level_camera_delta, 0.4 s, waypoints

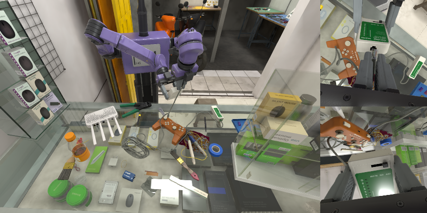R 64 471 617, 38 53 -76, 90 0 44, 63. L 91 377 560, -4 96 28, 92 -7 39, 10. Base. Camera 1608, 0 67 74, 100 1 0

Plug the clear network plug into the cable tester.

R500499501500500500490 L498501502501502499490 B500500500
